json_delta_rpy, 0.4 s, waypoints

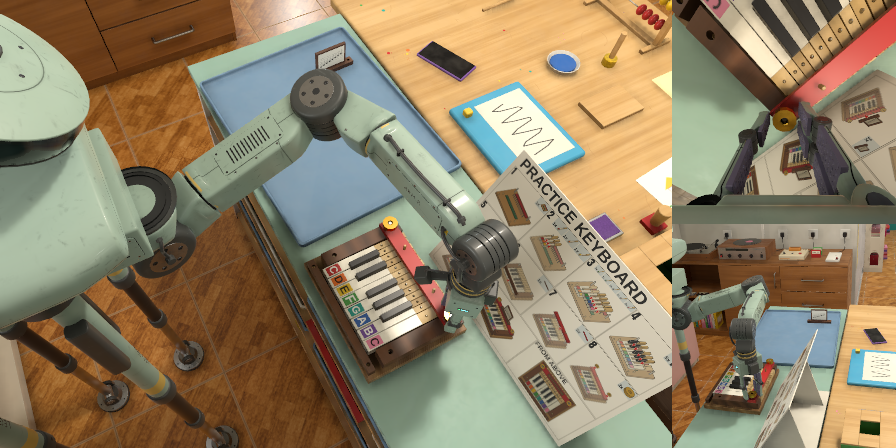R 645 -321 85, 0 0 -100, 67 75 0, 36. Base. Camera 293 -545 1012, 23 45 -86, 89 -46 0

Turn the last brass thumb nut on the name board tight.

{"arm": {"position": {"x": 0.3, "y": -0.3, "z": -0.1}, "rotation": {"roll": 0.1, "pitch": 0.0, "yaw": 54.7}}, "base": {"forward": -0.1, "left": 0.0, "turn_left": 0.0}}
